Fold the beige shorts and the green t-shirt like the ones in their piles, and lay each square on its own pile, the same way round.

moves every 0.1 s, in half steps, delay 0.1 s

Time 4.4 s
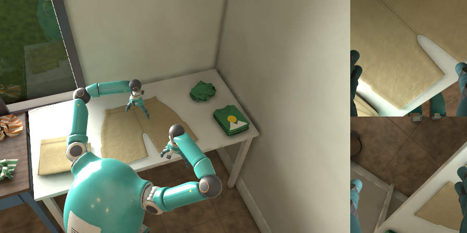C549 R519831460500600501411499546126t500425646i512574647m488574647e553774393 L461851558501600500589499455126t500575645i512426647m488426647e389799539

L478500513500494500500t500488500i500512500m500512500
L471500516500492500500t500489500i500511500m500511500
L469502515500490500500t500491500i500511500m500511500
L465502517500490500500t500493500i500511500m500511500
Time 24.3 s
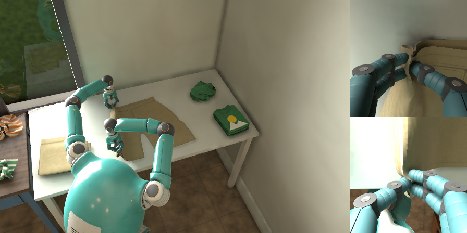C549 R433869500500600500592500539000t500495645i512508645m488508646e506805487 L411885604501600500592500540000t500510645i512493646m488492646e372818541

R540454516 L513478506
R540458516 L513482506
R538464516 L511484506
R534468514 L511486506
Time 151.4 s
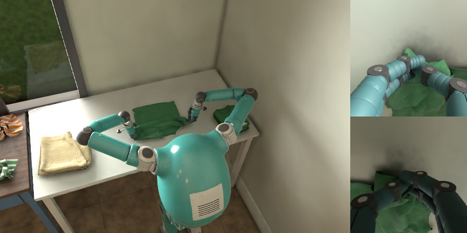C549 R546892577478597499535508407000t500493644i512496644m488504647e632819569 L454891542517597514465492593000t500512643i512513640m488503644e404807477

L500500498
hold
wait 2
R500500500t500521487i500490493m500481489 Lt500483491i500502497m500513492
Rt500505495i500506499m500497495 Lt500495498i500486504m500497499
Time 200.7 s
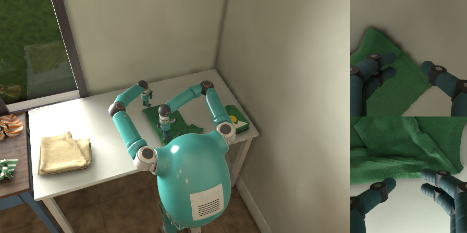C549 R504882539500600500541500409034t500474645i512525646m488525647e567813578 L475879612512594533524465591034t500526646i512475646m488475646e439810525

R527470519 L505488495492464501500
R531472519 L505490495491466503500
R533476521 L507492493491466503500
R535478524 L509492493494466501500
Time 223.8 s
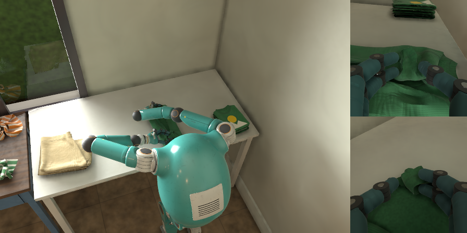C549 R495893609562537569574500433026t500478645i512521647m488521646e525841549 L510889543587530539541499409026t500522645i512479646m488479647e404834485

R496486497489498508500 L494486497496500510500
R495480495486498512500 L492480497494500513500
R495476495484498514500 L492478497491500517500
R493474495483496516500 L492478497493500517500
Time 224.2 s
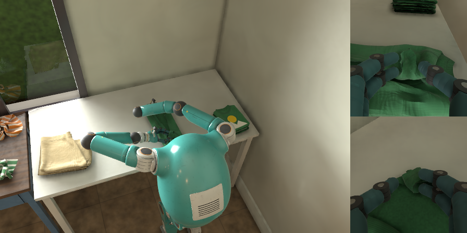C549 R494890608558547566575499434026t500478645i512521647m488521646e527834553 L508886542585538538541498409026t500522645i512479646m488479647e404828485

R493476495483496516500 L491478494493500517500
R494480497486498512500 L491480494494500515500
R496482497488498510500 L494484497494500513500
R496488497491498509500 L496490499494500509500
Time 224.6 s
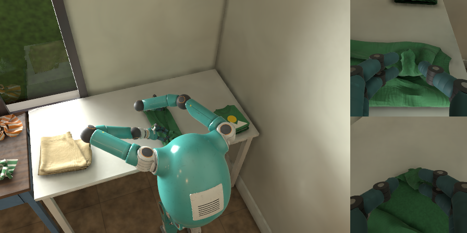C549 R493886607551560562577500436026t500478645i512521647m488521646e532825559 L506882541579549536542499409026t500522645i512479646m488479647e406815486

R498490498493498505500 L496490499497502506500
R498496498
L500498500500500502500
hold
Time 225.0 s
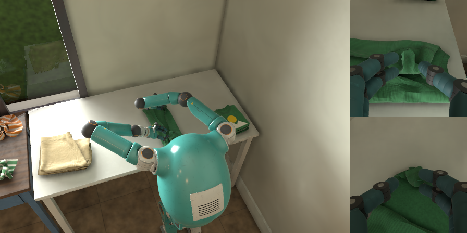C549 R492884606549564560578500437026t500478645i512521647m488521646e534822561 L506880541578553535541499409026t500522645i512479646m488479647e408807488

hold
hold
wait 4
R504500503499500504500t500491500i500509500m500509500 L504498501500500502500t500495500i500504500m500505500
R507500505497498508500t500488500i500512500m500512500 L506498503497500506500
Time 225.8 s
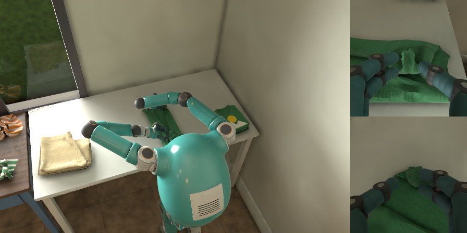C549 R492884606549564560578500437027t500477645i512521647m488521646e534822561 L506880541577553535542499409026t500522645i512479646m488479647e408807488

R511498506494498509500 L510496504497500508500t500495500i500504500m500505500
R511498506494498509500 L510496504496500510500t500496500i500504500m500504500
R511498506494496509500 L512494504494500509500i500501500m500501500
R513498506494496511500 L513494506494500511500t500493497i500505498m500505498
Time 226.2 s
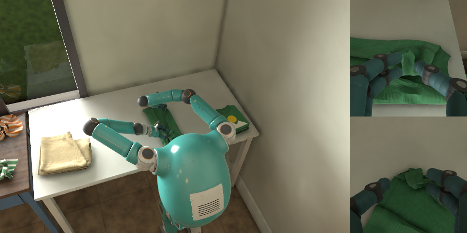C549 R494884608543569558579503438049t500466645i512533647m488533646e539820565 L508879541574558533542499409014t500516645i512484646m488485647e410805491

R517498509492496513500 L515496506494500513500t500498500i500501500m500502500
R517498509491496517500 L517496507494500515500t500495498i500504499m500504499e533458532
R519498509489494518500 L519494507493500517500t500502501i500498501m500499501e545446536
R521498509489492520500 L521494507493500519500t500503501i500500501
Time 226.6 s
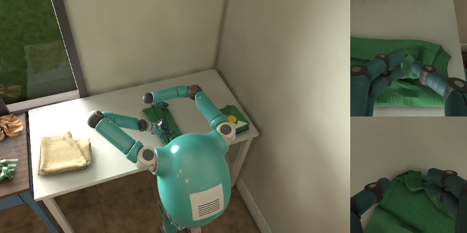C549 R498884609533577555580508441050t500466645i512533647m488533646e548816571 L511878543568567530542499409007t500511644i512486646m488488646e416798497

R523498510488492522500e567478527 L525494510491500521500
R525500510488492522500 L525498510490500523500e587426540
R525498508486492524500 L527496510490500525500e594428535
R525500508484492526500 L527498510490500527500e586446530
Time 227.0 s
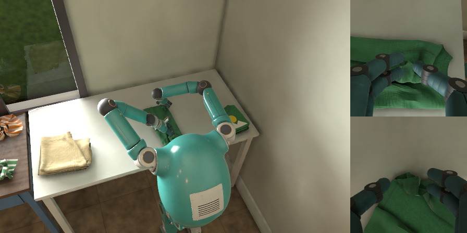C549 R503884611515587548582517445050t500466645i512533647m488533646e566812578 L517878545554580525542499409011t500515645i512486647m488487647e436780507

R525498508483490528500 L528498513490500527500e568470529
R525502506486488526500 L529502511488500526500
R526500504486486524500 L531500511488500526500
R526504500486482522500 L531504511488500526500
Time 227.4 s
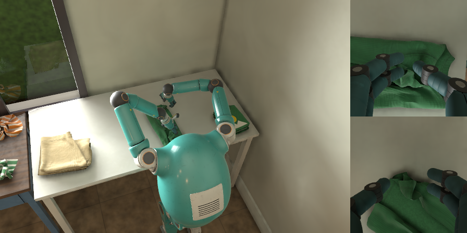C549 R507883612496592540582526449050t500466645i512533647m488533646e580812581 L522878547539590518542500409011t500515645i512486647m488486647e446776512

R525506498486482522500 L531506511490500525500
R523508496487482520500 L529510511490500523500
R521508497489484518500 L523510510491500521500
R517510497491486519500 L517512507491500519500
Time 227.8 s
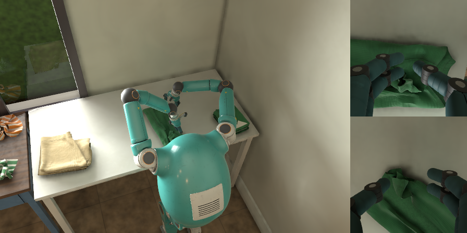C549 R512885611477593528584534457050t500466645i512533647m488533646e596815581 L528879549522597510542500409011t500515645i512486647m488486647e459777519

R511510498491488517500 L512514504493500517500
R508512499492488513500 L508516503494500515500
R504512501492490509500 L506518503494498513500
R502514500495492507500 L504522503496500512500
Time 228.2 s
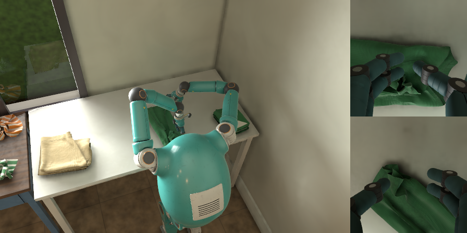C549 R514887611464591519583541462050t500466645i512533647m488533646e606819580 L530883550509600504542500409011t500515645i512486647m488486647e470780524

R498518502497494506500 L502524500496500512500
R494526499498496502500 L502524500496500510500e531510509
R492528501500496500500 L502522502497500508500
R492526501 L500518500497500506500
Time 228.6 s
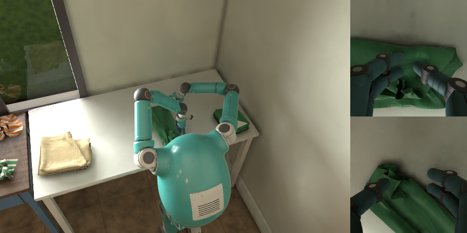C549 R513891611461591516583542465050t500466645i512533647m488533646e606821580 L530888550502600501542500409011t500515645i512486647m488486647e475782526

R494514499500498500500 L500510500499500504500
R498506500 L500504500500500502500
hold
hold
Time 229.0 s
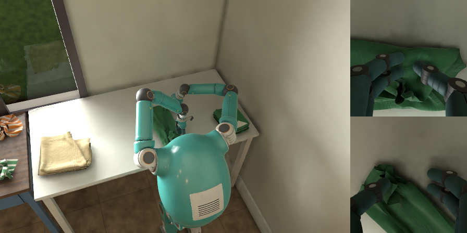C549 R512894611461591516584542466050t500466645i512533647m488533646e605823581 L530890550500600500542500409011t500515645i512486647m488486647e477784527

R496498501 L498500500
R490496500500498500500 L494500497
R486496502500496500500 L490500496
R484496501500496500500 L488500496
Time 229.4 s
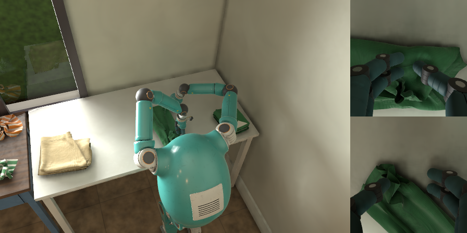C549 R511894611461591516584542467050t500466645i512533647m488533646e604823581 L530890549500600500542500409011t500515645i512486647m488486647e477784527

R481496503500496500500 L488500496
R479496505500494500500 L487498494
R475496504500494500500 L483500491
R471496503500494500500 L481500491
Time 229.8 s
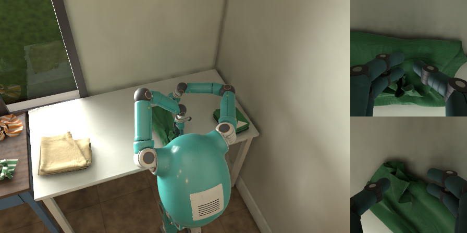C549 R507893612460591514586542470050t500466645i512533647m488533646e600824582 L527890548500600500542500409011t500515645i512486647m488486647e475783527

R469496505500490500500 L479500493
R468496507500486500500 L477500490
R468498507500486500500 L477500490
R470498507500486500500 L477500490
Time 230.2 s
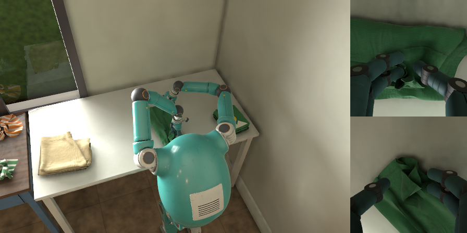C549 R500892613459591511588542477050t500466645i512533647m488533646e594825582 L522890546500600500542500409011t500515645i512486647m488486647e471782525

R471500505500486500500 L477500490
R473500502500488500500 L479500491e489490492
R478500500500490500500 L483500493e493490493
R480500501500490500500 L485500494
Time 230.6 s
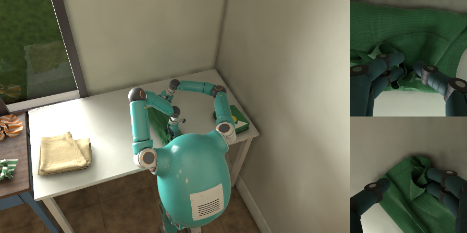C549 R494892613459591507590542485050t500466645i512533647m488533646e587827582 L518890544500600500542500409011t500515645i512486647m488486647e468780524

R484502501500492500500 L487500494
R486500502500494500500 L488500496
R488498500500496500500 L492500497
R490500498502496500500 L494500497
